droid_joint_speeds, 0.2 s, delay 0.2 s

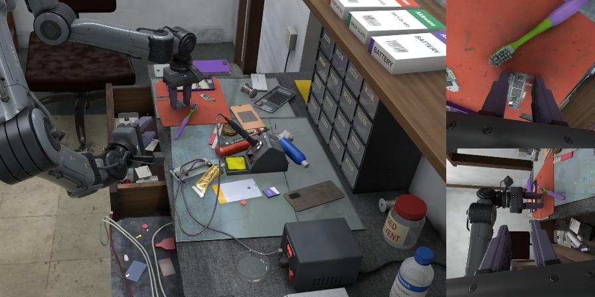R joints 26 56 -98 101 31 23 -65, 343 -100 134, 48 87 -12, 17 -23 -96, 30. L joints 10 -5 -11 77 46 -86 75, 465 193 14, 0 0 -100, -95 -32 0, 34. Torso joints 520. Base. Camera 273 -1177 902, 19 77 -61, 98 -19 7

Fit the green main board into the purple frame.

[0.00, -0.01, 0.00, -0.01, 0.00, 0.00, 0.00, 0.68, 0.03, 0.09, -0.08, 0.09, 0.05, -0.14, -0.01, 0.69, 0.001, 0.000, 0.000, 0.00]
